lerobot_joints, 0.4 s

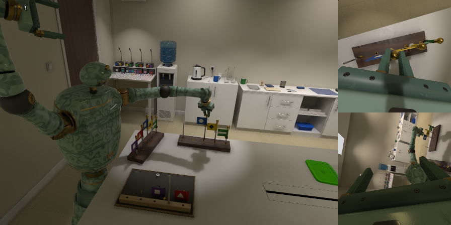R joints 153 42 -35 61 -94 127 -154, 207 -246 894, 25 95 -21, 46 -31 -84, 110. L joints 98 56 -85 51 98 -107 -73, 569 618 269, 7 39 -92, 98 -20 -1, 20. Torso joints 309. Base. Camera 901 -795 901, -38 83 -40, 90 43 3
{"right_j1.pos": 153.3, "right_j2.pos": 41.8, "right_j3.pos": -35.4, "right_j4.pos": 61.4, "right_j5.pos": -94.4, "right_j6.pos": 126.6, "right_j7.pos": -154.5, "right_grip.pos": 100, "left_j1.pos": 98.5, "left_j2.pos": 55.7, "left_j3.pos": -84.8, "left_j4.pos": 50.9, "left_j5.pos": 98.4, "left_j6.pos": -106.9, "left_j7.pos": -72.9, "left_grip.pos": 18, "t1.pos": 308.8, "forward.pos": 0.0, "left.pos": 0.0, "turn_left.pos": 0.0}

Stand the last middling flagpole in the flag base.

{"right_j1.pos": 153.3, "right_j2.pos": 41.8, "right_j3.pos": -35.4, "right_j4.pos": 61.4, "right_j5.pos": -94.4, "right_j6.pos": 126.6, "right_j7.pos": -154.5, "right_grip.pos": 100, "left_j1.pos": 98.5, "left_j2.pos": 55.3, "left_j3.pos": -84.9, "left_j4.pos": 50.3, "left_j5.pos": 98.3, "left_j6.pos": -107.2, "left_j7.pos": -73.0, "left_grip.pos": 33, "t1.pos": 308.8, "forward.pos": 0.0, "left.pos": 0.0, "turn_left.pos": 0.0}
